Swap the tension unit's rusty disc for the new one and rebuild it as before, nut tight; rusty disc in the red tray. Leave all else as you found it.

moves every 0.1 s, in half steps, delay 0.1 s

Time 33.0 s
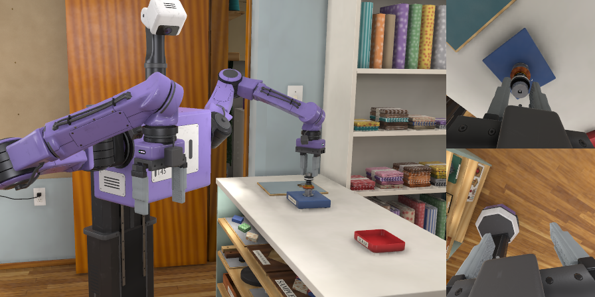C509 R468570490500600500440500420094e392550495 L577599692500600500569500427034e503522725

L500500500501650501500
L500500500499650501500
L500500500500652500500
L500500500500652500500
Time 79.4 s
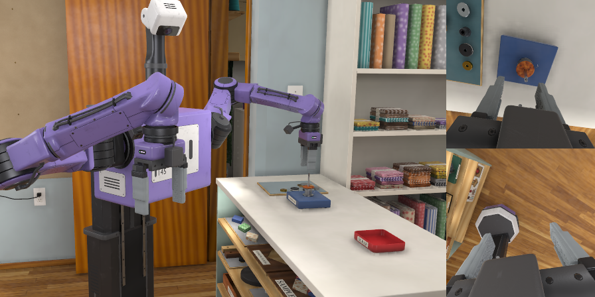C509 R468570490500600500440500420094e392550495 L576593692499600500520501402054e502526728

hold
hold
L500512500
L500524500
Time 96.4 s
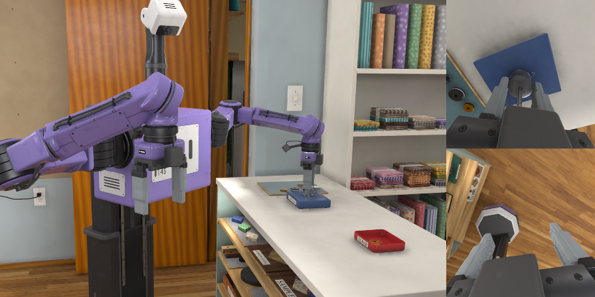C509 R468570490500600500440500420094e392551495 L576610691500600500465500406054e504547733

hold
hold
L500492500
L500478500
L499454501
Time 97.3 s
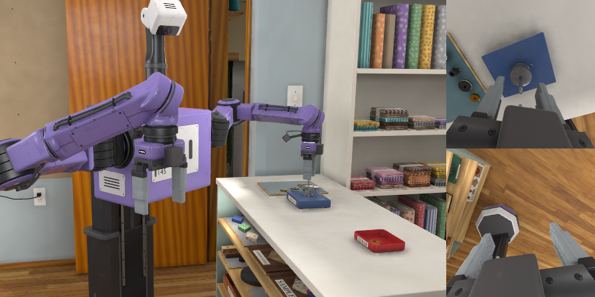C509 R468570490500600500440500420094e392551495 L576596693500600500468500405054e502544733

L462460578500466500500
L452486593500460500497e417492504
L447502603500454500500e414498501
L447514606500454500497e414502498
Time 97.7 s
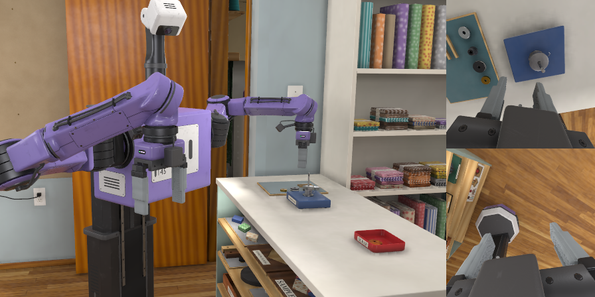C509 R468570490500600500440500420094e392551495 L570592705500600500485500401046e490542734

L447524606501454501500e419504495
L449544602501456501500e429514494
L453568592501460501500
L463590573500468500500
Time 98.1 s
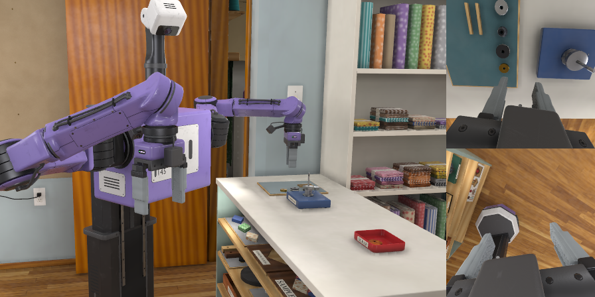C509 R468570490500600500440500420094e392551495 L562598722500600500510500400043e479544733

L476604549500478500500
L487600527500488500497e487542501
L494582511e497540503
L499556504e499528501
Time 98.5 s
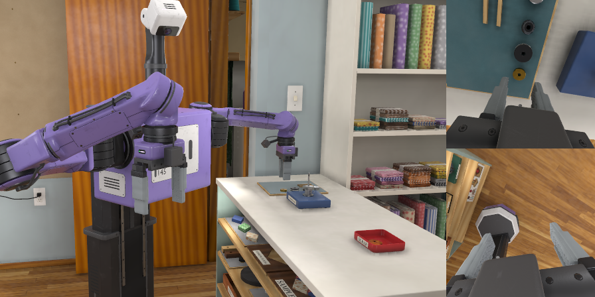C509 R468570490500600500440500420094e392551495 L559614728500600499519499402040e475551733

L499530501
hold
hold
hold
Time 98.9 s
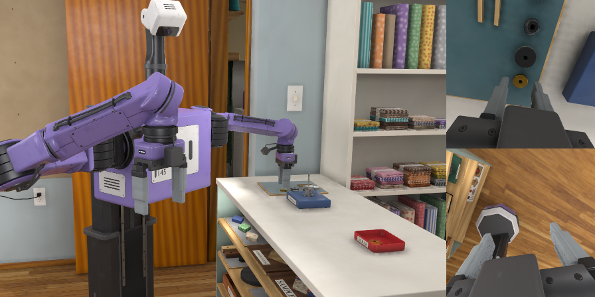C509 R468570490500600500440500420094e392551495 L558618728500600500519500402040e475552733

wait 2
L500510500
L500520500
L500530500
L500532500
L500524500
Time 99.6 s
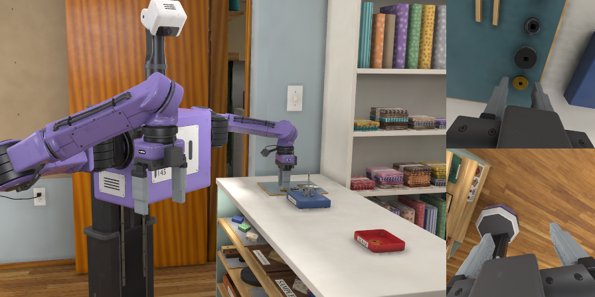C509 R468570490500600500440500420094e392551495 L558621728500600500519500402040e476554733

hold
hold
L500500500500500500477
L500500500
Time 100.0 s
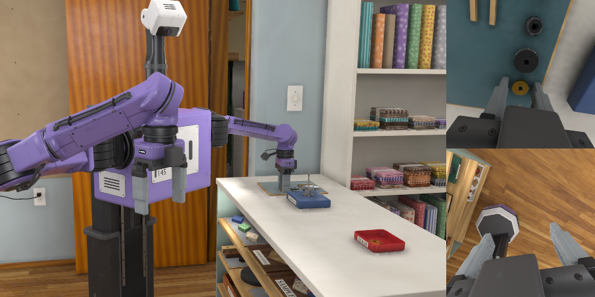C509 R468570490500600500440500420094e392551495 L558623728500600500519500402039e476554733

hold
hold
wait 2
L500482500
L501462499
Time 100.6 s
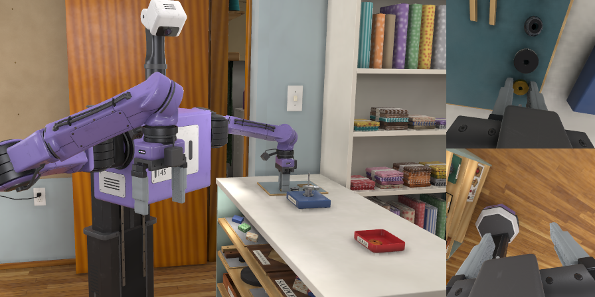C509 R468570490500600500440500420094e392551495 L559622728500600500519500402026e476554733

L501426496e496474499
L503396492e497458497
L509370483e503448497
L514362469
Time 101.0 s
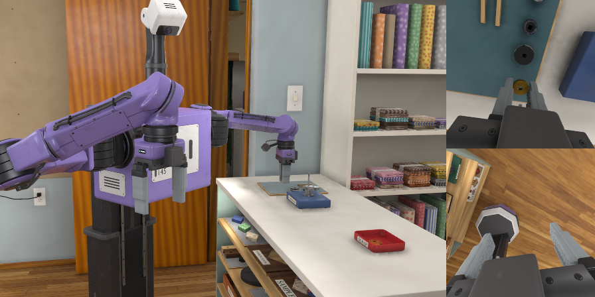C509 R468570490500600500440500420094e392551495 L559609727500600500520500402026e475548733

L527368445
L538386420
L553420394
L561452377e586462499
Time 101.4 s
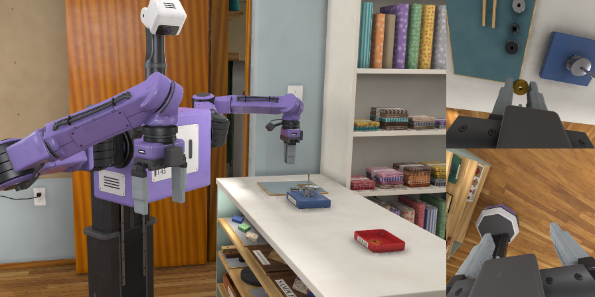C509 R468570490500600500440500420094e392550495 L565589715500600500519500402026e482538732

L564478369e599478498
L563492373e602490495
L551498393e589496493
L538500420
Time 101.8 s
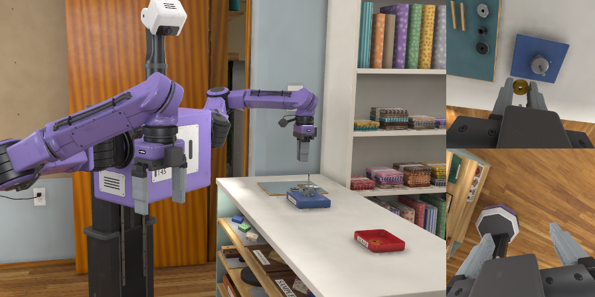C509 R468570490500600500440500420094e392551495 L574587697499600500519501402026e497535731

L521500451
hold
L503500492
hold
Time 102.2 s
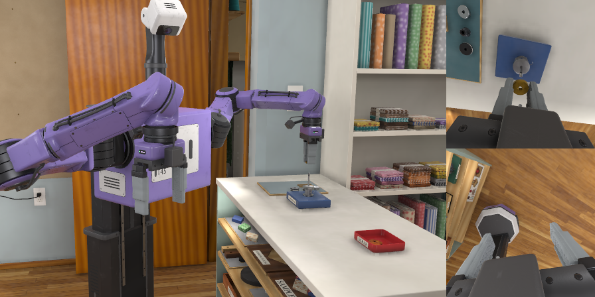C509 R468570490500600500440500420094e392550495 L576587691500600500519500402026e502535731

hold
L500518500
L500536500
L500548500
L501548501
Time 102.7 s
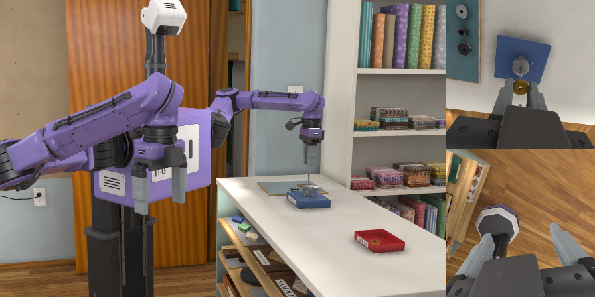C509 R468570490500600500440500420094e392550495 L576591691500600500519500402026e502536731

L501540501
L500532500500502500500
L499526499500514500500
L499524499500530500500
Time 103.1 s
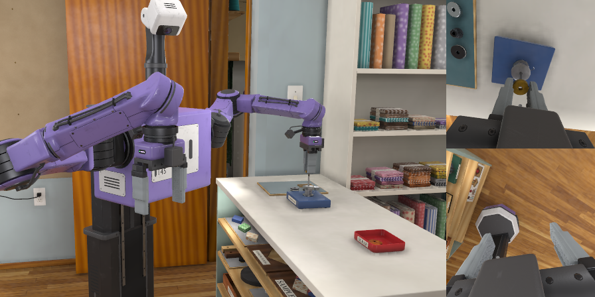C509 R468570490500600500440500420094e392550495 L576597691500600500518500402026e503537731

L500524500500542500500
L500526500500550500500
L500534500501550499500
L500542500500552500500
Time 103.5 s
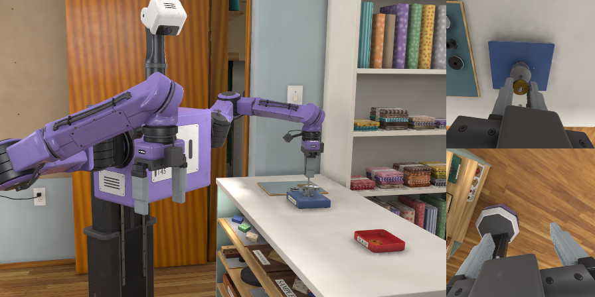C509 R468570490500600500440500420094e392550495 L576601691500600500497500400026e503540732

L500544500500550500500
L500540500500548500500
L500528500500536500500
hold
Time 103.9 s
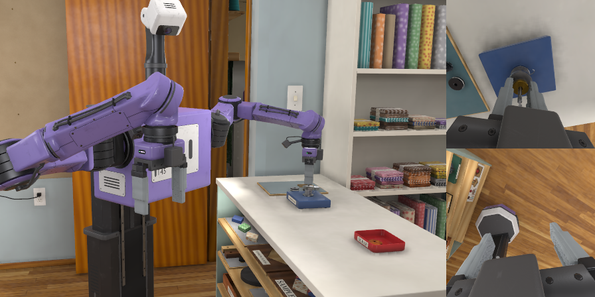C509 R468570490500600500440500420094e392550495 L576608691500600500468500405026e504543732

hold
hold
hold
hold
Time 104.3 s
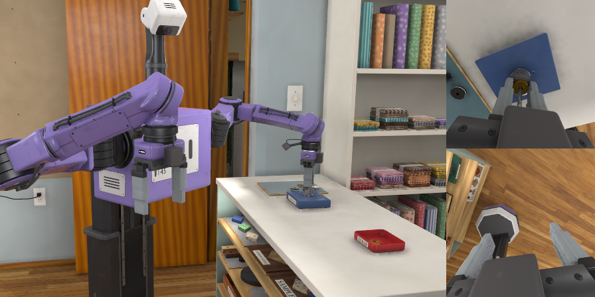C509 R468570490500600500440500420094e392550495 L576608691500600500465500406026e504543732

L500500500500500500513
hold
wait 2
L500490500
L500474500
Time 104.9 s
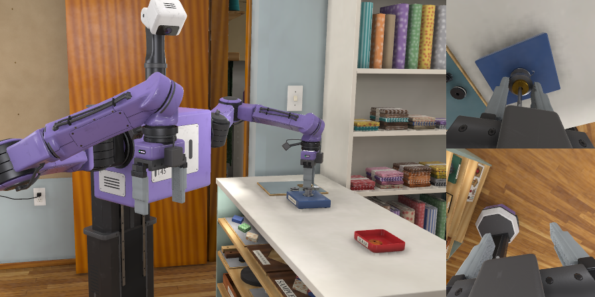C509 R468570490500600500440500420094e392550495 L576608691500600500465500406039e504543732

L499448501
L500420500
L500412520500492500500
L505424554500478500500
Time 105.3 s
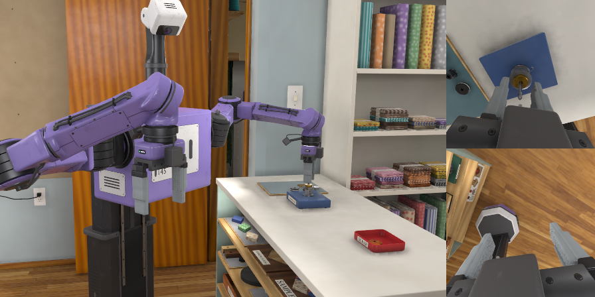C509 R468570490500600500440500420094e392550495 L576598692500600500465500406039e503542732

L508452591500466500500
L512480615500456500500
L512500626500452500500
L511514630500450500500
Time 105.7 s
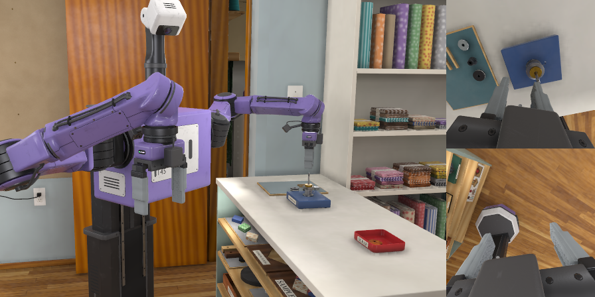C509 R468570490500600500440500420094e392550495 L578593707500600500485500401039e498539733

L511530627500450500497e486508503
L511552624501452499497e493518504
L510576606501458499500e501524504
L507600581501470499500e507528504
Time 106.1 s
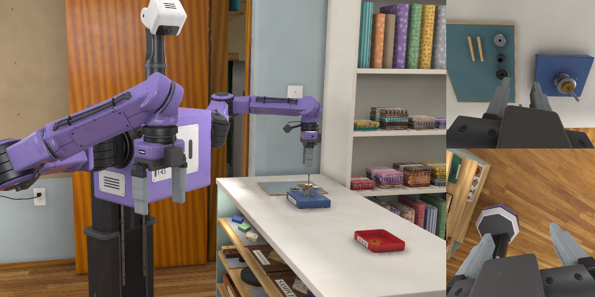C509 R468570490500600500440500420094e392551495 L580597724500600499509499400036e497541733

L504604550503482500500e507532504
L503590525e508526503
L500564508
L500536503500498500500
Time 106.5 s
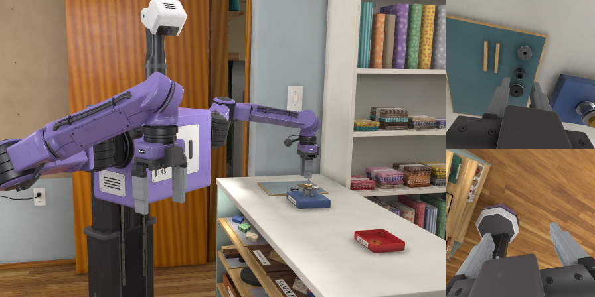C509 R468570490500600500440500420094e392551495 L581614733500600500519500402036e498545734

hold
hold
hold
hold
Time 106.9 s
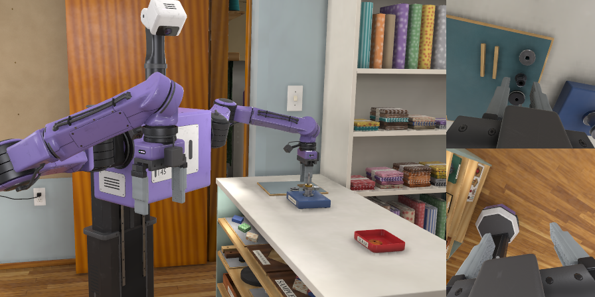C509 R468570490500600500440500420094e392551495 L581616733500600500520500402036e498546734

L500508497
L500516497
L499526499
L500532500
L500534500
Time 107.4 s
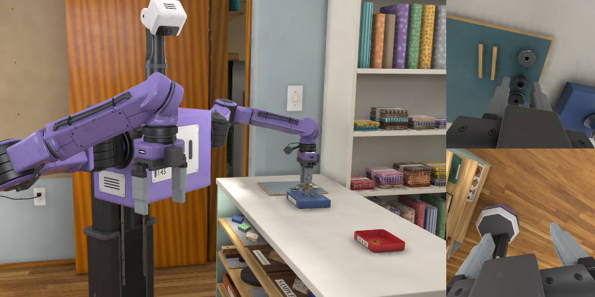C509 R468570490500600500440500420094e392551495 L581618733500600500520500402036e499546734

L500530500
L500520500
L500510500
hold
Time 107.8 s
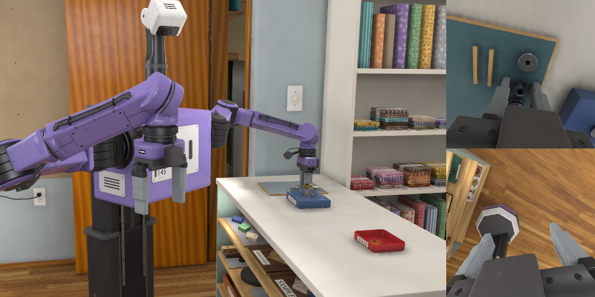C509 R468570490500600500440500420094e392551495 L581623733500600500520500402036e500547734

L500502500500500500477
hold
L500500500
hold
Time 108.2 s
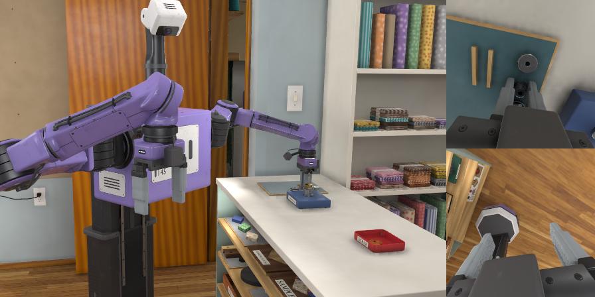C509 R468570490500600500440500420094e392551495 L581623733500600500520500402023e500547734

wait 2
L500482500
L500462500
L500426497
L499396490
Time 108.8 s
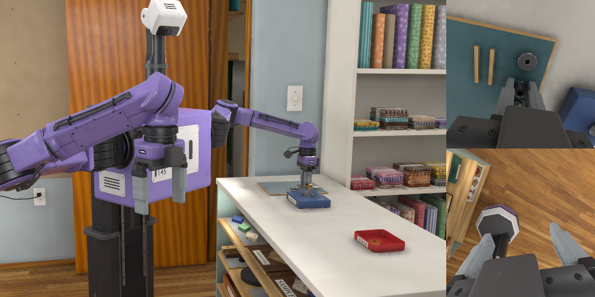C509 R468570490500600500440500420094e392551495 L581616732500600500520500402023e499546734

L497372477
L496364462
L493372436e492464494
L490390408e496464493
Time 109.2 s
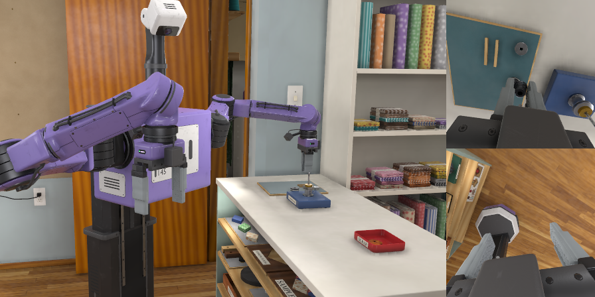C509 R468570490500600500440500420094e392551495 L580598728500600500520500402023e496540733

L489424381
L488456363
L486482356
L486494359
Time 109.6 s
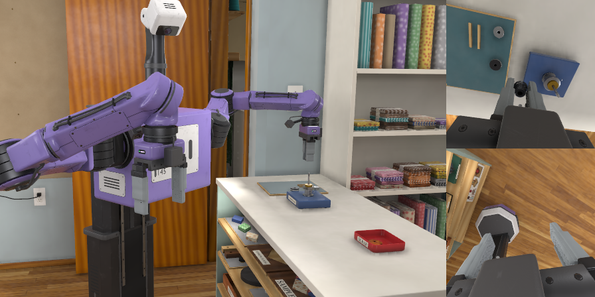C509 R468570490500600500440500420094e392551495 L578589708500600501520501402023e498535731

L488500383
L490500411
L495502446
hold
